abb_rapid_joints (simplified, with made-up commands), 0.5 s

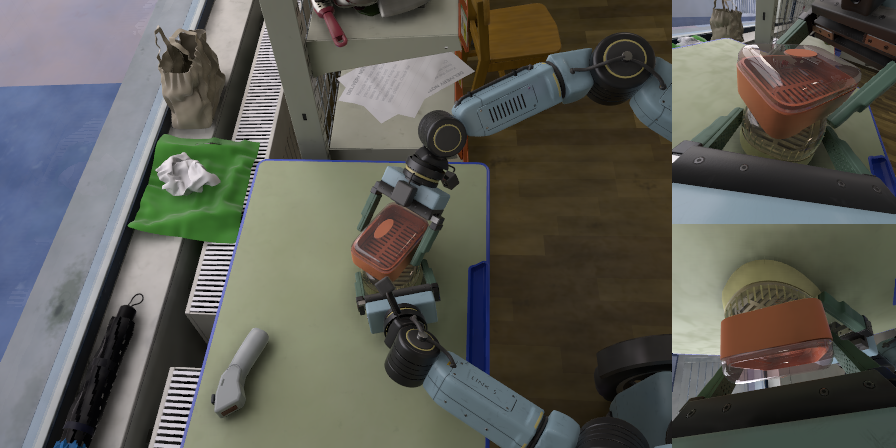R joints -66 143 57 69 147 -42 -47, 644 -191 73, 43 59 -68, -82 58 -1, 110. L joints 73 -9 -43 32 -85 54 -62, 641 -153 26, 22 -90 -37, -97 -24 1, 108. Torso joints 20. Camera 548 415 994, 17 -56 -81, -99 -11 -14
T_ROB_R: MoveAbsJ [-66.2,142.9,56.7,69.5,146.7,-42.1,-47.2], v10, fine, tool0;
T_ROB_R: g_MoveTo 110.0;
T_ROB_L: MoveAbsJ [72.8,-9.2,-43.4,31.7,-84.7,54.3,-61.8], v10, fine, tool0;
T_ROB_L: g_MoveTo 108.5;
Set_torso [19.6];

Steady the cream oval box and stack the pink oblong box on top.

T_ROB_R: MoveAbsJ [-59.7,142.8,57.0,69.5,146.2,-47.6,-43.0], v150, fine, tool0;
T_ROB_L: MoveAbsJ [72.8,-9.1,-43.4,31.8,-84.7,54.3,-61.8], v10, fine, tool0;
T_ROB_L: g_MoveTo 106.0;
